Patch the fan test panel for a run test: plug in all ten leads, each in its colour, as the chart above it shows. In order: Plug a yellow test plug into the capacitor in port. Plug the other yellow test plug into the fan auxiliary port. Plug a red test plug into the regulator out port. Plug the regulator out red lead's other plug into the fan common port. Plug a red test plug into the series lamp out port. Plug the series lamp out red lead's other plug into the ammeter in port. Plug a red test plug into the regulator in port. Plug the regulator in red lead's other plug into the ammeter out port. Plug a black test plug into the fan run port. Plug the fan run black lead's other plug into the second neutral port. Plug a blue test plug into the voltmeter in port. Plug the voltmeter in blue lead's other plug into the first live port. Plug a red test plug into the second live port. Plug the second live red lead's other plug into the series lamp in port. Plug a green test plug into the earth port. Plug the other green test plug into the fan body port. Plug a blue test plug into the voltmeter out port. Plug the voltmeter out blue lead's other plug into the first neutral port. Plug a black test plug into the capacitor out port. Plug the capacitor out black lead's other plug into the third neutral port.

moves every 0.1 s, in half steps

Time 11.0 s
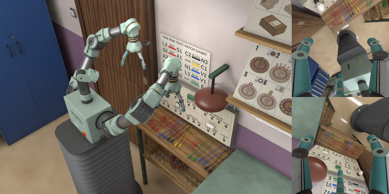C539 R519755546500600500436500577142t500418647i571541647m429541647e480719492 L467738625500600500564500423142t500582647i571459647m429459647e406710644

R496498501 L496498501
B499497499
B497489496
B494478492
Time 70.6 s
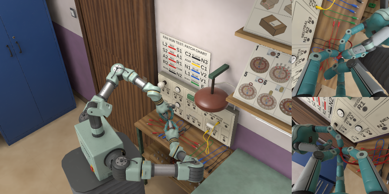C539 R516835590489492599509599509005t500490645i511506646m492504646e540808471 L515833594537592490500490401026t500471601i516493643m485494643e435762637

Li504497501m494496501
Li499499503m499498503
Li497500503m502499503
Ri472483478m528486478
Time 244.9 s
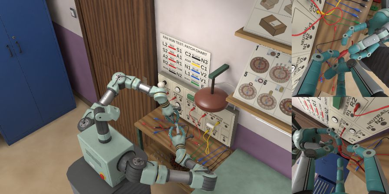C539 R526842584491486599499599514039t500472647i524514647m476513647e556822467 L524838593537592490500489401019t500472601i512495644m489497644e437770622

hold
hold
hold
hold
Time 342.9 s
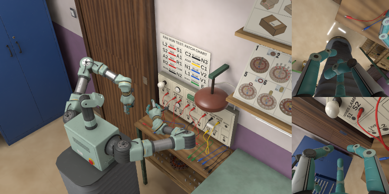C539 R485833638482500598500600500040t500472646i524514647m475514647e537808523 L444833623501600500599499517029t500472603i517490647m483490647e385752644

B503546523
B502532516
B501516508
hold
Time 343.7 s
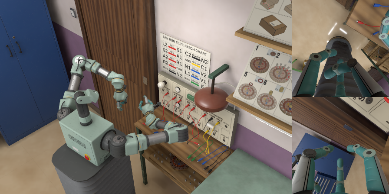C539 R474833647479500598500600500040t500472646i524514647m475514647e527808539 L434833631500600500598499520029t500472603i517490647m483490647e370752652

hold
hold
hold
hold
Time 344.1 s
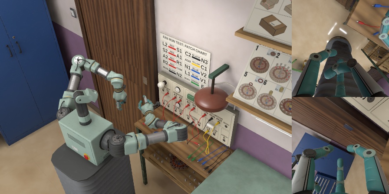C539 R473833648479500598500600500040t500472646i524514647m475514647e527808539 L433833631501600500598499520029t500472603i517490647m483490647e370752653

hold
hold
hold
hold
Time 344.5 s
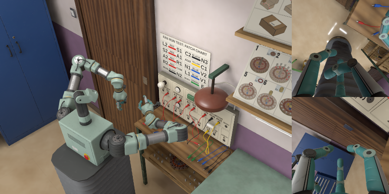C539 R474833648479500598500600500040t500472646i524514647m475514647e527808539 L433833631501600500598499520029t500472603i517490647m483490647e370752653

R507498484 L512506493500500497500
R519498463503502500500 L531518487502500496500
R541498430506504501500 L565538475502500493500
R558500397508506501500 L594554463502500490500
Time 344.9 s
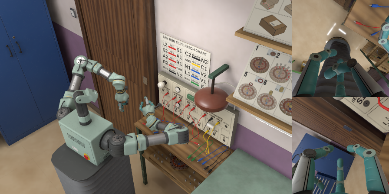C539 R477833643480499598500600501040t500472646i524514647m475514647e529809535 L438836630503600501598497520029t500472603i517490647m483490647e373753653

R573502369508508501500e525516352 L621570454503500485500
R579504351510508502500e517516330 L636578447503500482500
R579508341511510501500e507512320 L641584445505500481500
R576510338511510501500e493510316 L643586447505500481500
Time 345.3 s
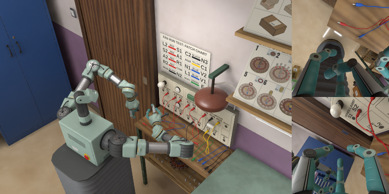C539 R489834621485494599499600506040t500472646i524514647m475514647e532811511 L459848623510599503597489520029t500472603i517490647m483490647e392761650

R575510339511510501500e481500318 L638592450505502481500
R573510343511508501500e471492327 L629598455502502480500
R563508360510506502500e467484353 L608610470502500480500
R552508381508506501500 L584616485503500482500
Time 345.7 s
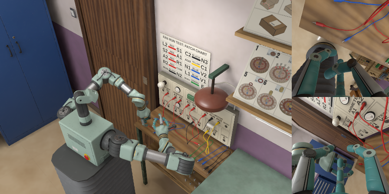C539 R501836599490488599498599512040t500472646i524514647m475514647e529811484 L478863617519598504596481520029t500472603i517490647m483490647e409773645

R533504418 L554606499503500485500
R519502451 L531584506503500487500
L514554507
R502498490 L504528505
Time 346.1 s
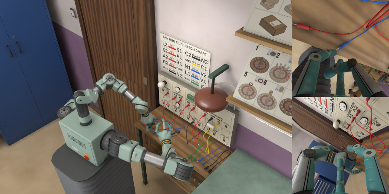C539 R505837590491486599498599513040t500472646i524514647m475514647e526809474 L484876617525597505595475520029t500472603i517490647m483490647e414785644

hold
R499496498
hold
hold
hold
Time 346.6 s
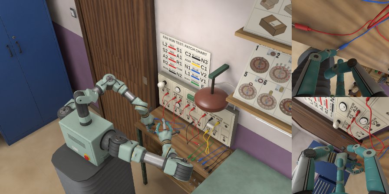C539 R505837590491486599498599514040t500472646i524514647m475514647e526808474 L484877617525597505595474520029t500472603i517490647m483490647e415786644

hold
R496496501
R494496502 L496496501
hold
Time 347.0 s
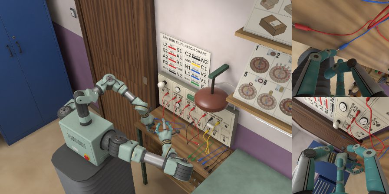C539 R505837590491486599498599514040t500472646i524514647m475514647e526809474 L484877617525597505595474520029t500472603i517490647m483490647e414786644

hold
hold
R497498500
hold
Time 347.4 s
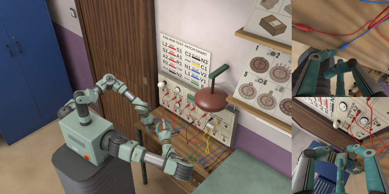C539 R505837591491486599498599514040t500472646i524514647m475514647e526809474 L484877618525597505595474520029t500472603i517490647m483490647e414786644

hold
L503504500502502499500
L510514502
L518528503502504499500
L525538505500506500500
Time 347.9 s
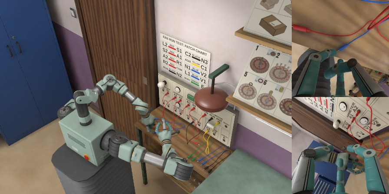C539 R505837590491486599498599514040t500472646i524514647m475514647e526809474 L485878618525597505595474519029t500472603i517490647m483490647e415788643

L527542504
L522542505500504500500
L515534503
L507524502500502497500
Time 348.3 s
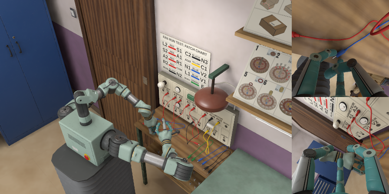C539 R505837591491486599498599514040t500472646i524514647m475514647e526809474 L489885619525597505595475516029t500472603i517490647m483490647e418793641

hold
hold
hold
hold
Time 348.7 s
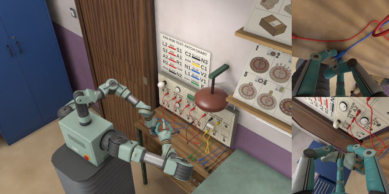C539 R505837590491486599498599514040t500472646i524514647m475514647e526809474 L490886619526596505595473516028t500472603i517491646m483491646e418795641

Lm500499501
Li500498501
Li491504501m509504501
L497504500i485508493m516509491
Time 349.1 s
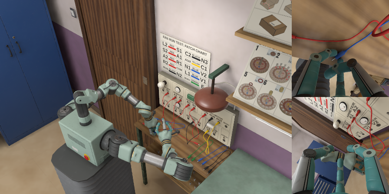C539 R505837590491486599498599514040t500472646i524514647m475514647e526809474 L490886619526596504595473516026t500472603i515492647m485492647e418795641

Li488507493
Li493501496m510503493
Lm509499496
Li493498498m508499497
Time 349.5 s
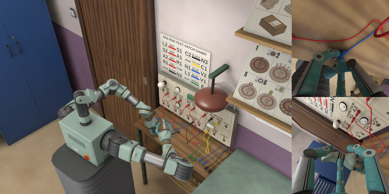C539 R505837591491486599498599514040t500472646i524514647m475514647e526809474 L490887619526596504595473516019t500472603i512497645m490497643e418795641

Lt500500499
Lt500500498
L497498500m507500497
Li493498498
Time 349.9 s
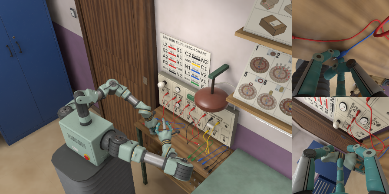C539 R505837590491486599498599514040t500472646i524514647m475514647e526809474 L490887619526596505595473516019t500472601i512496645m489497644e418795641

hold
hold
L497490500
L497478500500502500500
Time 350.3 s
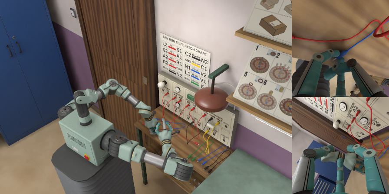C539 R505837591491486599498599514040t500472646i524514647m475514647e526809474 L490887619526596505595473516019t500472601i512495645m489496644e418795641

L495454504500510500500
L494430508500522503500
L490414516501544504500
L488408523504564505500t500501499
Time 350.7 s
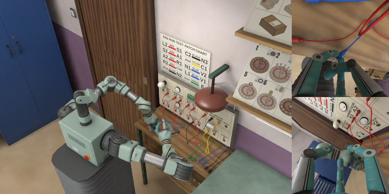C539 R505837591491486599498599514040t500472646i524514647m475514647e526809474 L489877620525597502597475504019t500472601i512494646m490496644e416790643

R496496501 L484408531505584503500i493501497
R494496505 L483410535508594501500
R483496520 L482412538512600495500t500500501
R469496538 L482414538515602490500
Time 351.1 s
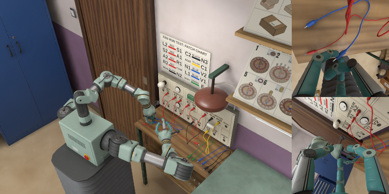C539 R504836592491486599498599514040t500472646i524514647m475514647e526809475 L487865625524597494588476459019t500472600i512494646m490496644e411782646

R451494564 L482414538518602487500
R437494586e527530605 L481414539523602484500
R425492604 L479414538525600480500
R420494610 L479414538528598477500
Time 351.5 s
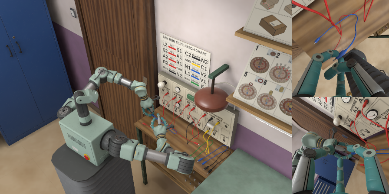C539 R495836604491486599498599514040t500472646i524514647m475514647e529813487 L485852631529595491553477419019t500473601i512494646m490496644e403776650

R424498612 L480418535529594476500
R432506609 L481420534529588476500
R448518600 L483434527525574480500
R462526589e491532609 L488448520521556485500
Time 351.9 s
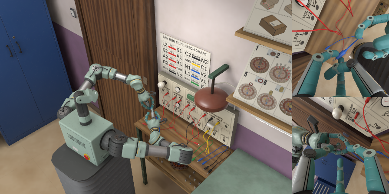C539 R486837620491486599498599514040t500472646i524514647m475514647e530819507 L483841636536593491511486402019t500472601i512494646m490496644e394771653

R478528570 L492468512514534491500
R487524550
R494516531
hold
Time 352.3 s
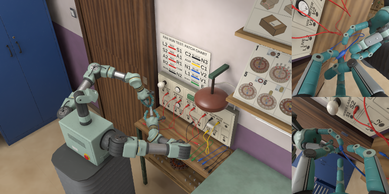C539 R484841628491486599499599514040t500472646i524514647m475514647e529823518 L483838637538592491500490400019t500472601i512494646m490496644e392769654

hold
hold
hold
hold
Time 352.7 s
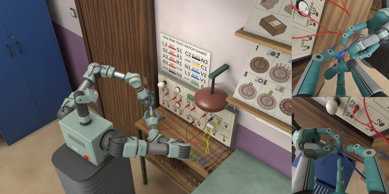C539 R484842629491486599498599514040t500472646i524514647m475514647e529823519 L483838637538592491500490400019t500472601i512494646m490496644e392769654

hold
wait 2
R497498497
hold
hold
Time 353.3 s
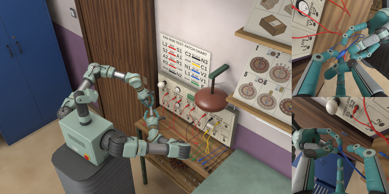C539 R484842628491486599498599514040t500472646i524514647m475514647e529823518 L483838637538592491500490400019t500472601i512494646m490496644e392769654

hold
hold
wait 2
R498496504500498500500t500504500i496497500m505497500
R499494508500494500500
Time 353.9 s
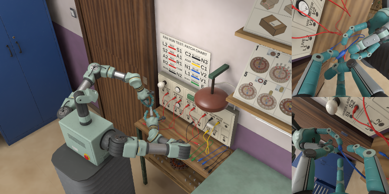C539 R484842628491486599498599514038t500473646i524514647m476514647e529823518 L483838637538592491500490400019t500472601i512494646m490496644e392769654

R501492517499488498500t500504500i495497500m505497500
R502490524499484498500t500504501i495497500m505497500
R502492524497482497500t500504501i495497500m505497500
R502492522497486497500t500505500i495497500m505497500
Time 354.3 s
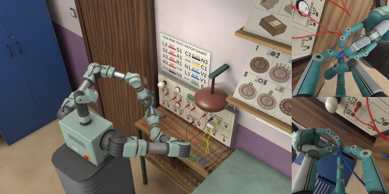C539 R485841631484487598498599513025t500478647i518510647m483510647e529821520 L483838637538592491500490400019t500472601i512494646m490496644e392769654

R502494514499490498500t500506500i495497500m505497500
Rt500506500i495497500m505497500
Rt500506500i495497500m505497500
R496496501t500506500i495497500m505497500
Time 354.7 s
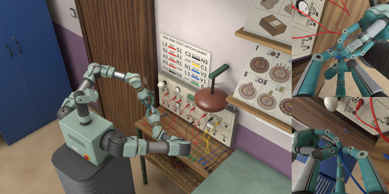C539 R485841633480488597498599512012t500486647i512507647m488507647e529820520 L483838637538592491500490400019t500472601i512494646m490496644e392769654

Rt500506499i495497499m501500499
Rt500505497i494497496m507496496
Rt500512493i484491489m518490489
Rt500516490i479487484m523486484
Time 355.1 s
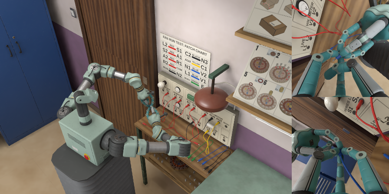C539 R485841633480487597498599512007t500489646i510506646m489506647e529820520 L483838637538592491500490400019t500472601i513494646m490496644e392769654

Ri480488486m522487485
hold
hold
hold
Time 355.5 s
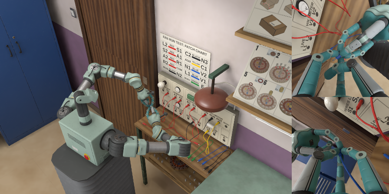C539 R485841633480487597498599512006t500489646i510505646m490506647e529820520 L483838637538592491500490400019t500473601i513494646m490496644e392769654

hold
Lt500500499i505497500m492495499
Li508495500
Li509495500m492495499
Lt500500501i504497501m493496501
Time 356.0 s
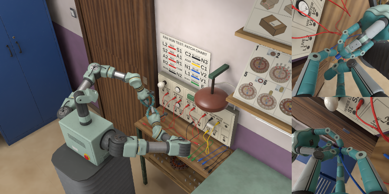C539 R485841633480487597498599512006t500489646i510505646m490506647e529820520 L483838637538592491500490400029t500472600i519490646m483492642e392769654

Li499500501m498498503
Li496501500m501500503
Lt500499502m503500503
Ri480490487 Li498501500
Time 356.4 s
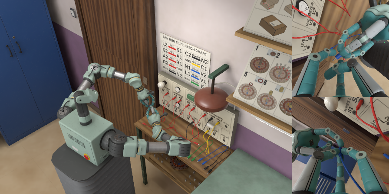C539 R485841633480487597498599512006t500489646i510505646m490506647e529820520 L483838637538592491500490400030t500472602i518490646m482490646e392769654

Lm502500501
hold
hold
L495488507
L492476515
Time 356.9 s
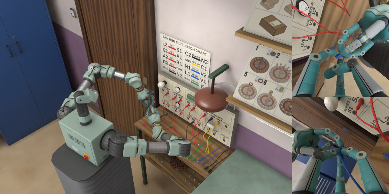C539 R485841633480487597498599512006t500489646i509506646m490506647e529820520 L483838637537592491500490400029t500471603i517490647m483490647e392769654

R500502497498508501500 L485464528498496501500
R505510493497518500500 L477458535495492504500
R510526487494538502500 L466464534494482508500
R517542480494558502500e480558517 L457474530492474512500
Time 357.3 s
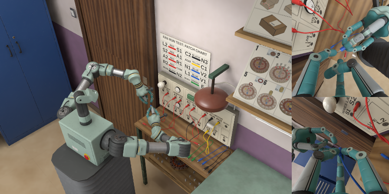C539 R486842633487488598498599512006t500489646i509506646m490506647e529821520 L480833642536593491503489401029t500471603i517490647m483490647e389767654

R521558475490574503500 L452486524492468515500
R527568470487586503500t500517490i477488484m524485482 L447494521490466516500
R528574469484594503500t500519488i475486481m527484479 L446498519488464517500
R531576469484596503500t500521487i473485479m529483477 L444500518488464517500
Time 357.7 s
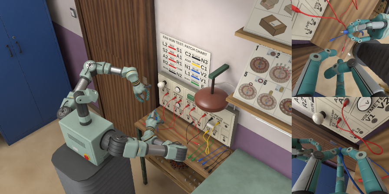C539 R491851629525493596500600507006t500489646i509506646m490506647e523836524 L473832645531595492521485403029t500471603i517490647m483490647e385765655

R534572475485590504500 L446500516487462516500
R540566485487582503500e399622547 L446500516484462516500
R551554505490564503500m529483476e422580547 L446502516484464516500
R559542527493546501500e450540549 L446500519483464514500
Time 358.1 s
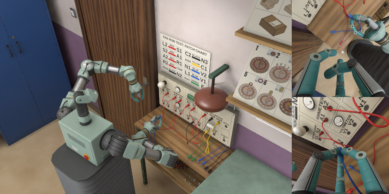C539 R498861626563500578500600500005t500490646i509506646m490506647e509855530 L465832648525596490540480411029t500471603i517490647m483490647e381764656

R571528548496528501500 L447502518483464511500
R575520562t500515491i479489485m523486483 L447500518483464511500e466500510
R577514568t500514492i480490487m522487485 L449502517483464511500
R573512566t500515492i480488487m521488486 L450500515483466511500
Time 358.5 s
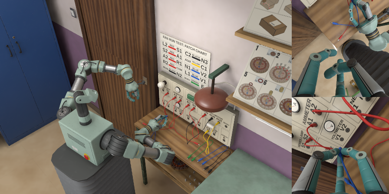C539 R509866634572501569499600498006t500489646i509506646m490506647e507855537 L457833651521597486557476422029t500471603i517490647m483490647e375763657

R560508554i480488486 L459500510486472509500
R546504540t500516491i479487485m523487484 L470500507491480508500
R528500524t500515491i480489486m521488485 L480498504494488505500
R515498511
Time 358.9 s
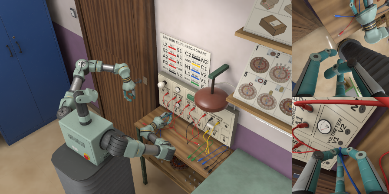C539 R517867642572502569499600499006t500489646i509505646m490506647e508851541 L452833652519597482568474431029t500471603i517490647m483490647e371764658

hold
hold
hold
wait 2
L500498497
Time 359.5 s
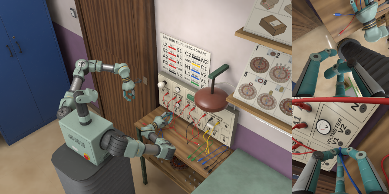C539 R518868643572502569499600498006t500489646i509505646m490506647e508850541 L451833653519597481569474432029t500471603i517490647m483490647e371764658

L501498494
hold
hold
hold
hold
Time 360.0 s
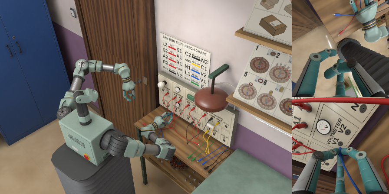C539 R518868643572502569499600498006t500489646i509505646m490506647e508850541 L452833652519597481568474432029t500471603i517490647m483490647e371764658

R503498503502500499500 L499498498
R510498509502502499500
R517498517
R522498521
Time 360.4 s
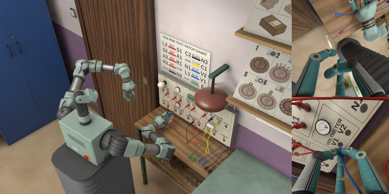C539 R519868644573501569500600499006t500489646i509505646m490506647e508850542 L452833652519597482568474432029t500471603i517490647m483490647e371764658

R522498521
R522498521
R521498519
R520498517
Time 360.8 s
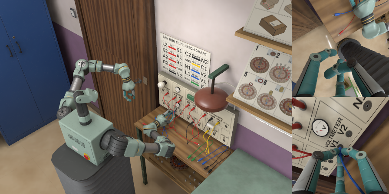C539 R522868647573501569500600499006t500489646i509505646m490506646e508849545 L452833652519597482568474432029t500471603i517490647m483490647e371764658

R520496517t500516491i479488485m523487484
R522496518t500518490i476486483m525486482
R518496516t500521488i474485480m527484479e501486520
Rt500522487i473485479m528484478e501486517
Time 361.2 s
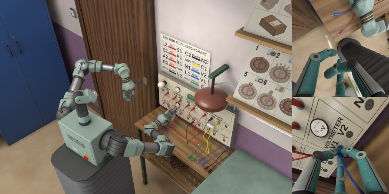C539 R524868649573501569500600499005t500489646i509505645m490506646e508848546 L451833652519597482568474432029t500471603i517490647m483490647e371764658

hold
Rt500521487
hold
R513496510
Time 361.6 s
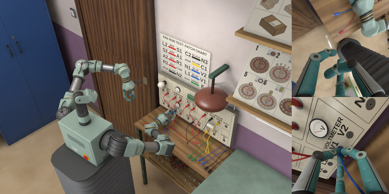C539 R524868649573501569500600499005t500489646i509505645m490506646e508847547 L452833652519597481568474432029t500471603i517490647m483490647e371764658

hold
hold
R505498503
R502498499
R497498497
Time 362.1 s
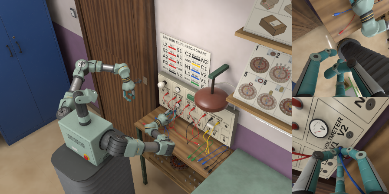C539 R524868649573501569500600499005t500489646i509505645m490506646e508847547 L451833652519597482568474432029t500471603i517490647m483490647e371764658

R496498495
hold
hold
hold
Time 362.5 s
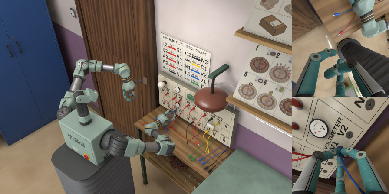C539 R524868649573501569500600499005t500489646i509505646m490506646e508847546 L452833652519597481569474432029t500471603i517490647m483490647e371764658

Rt500519489i476486482m526485481
Rt500515492i480489487m521488486
hold
R497496497
hold
Rt500513493i483491489m518490488 L499498496
Rt500501497i495498495m506497494 L501498492
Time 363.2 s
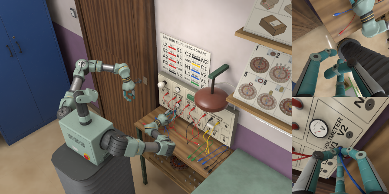C539 R524868649573501569500600499006t500489646i509505646m490506647e508847546 L452833652519597481568474432029t500471603i517490647m483490647e371764658

R499496498t500488500i509506500m491505499 L503498487
Rt500484501i514509501m486508501 L506498479
R499496498t500485502i516510502m485509502 L508496475500502500500
Rt500493501i509505501m491505501 L511496470
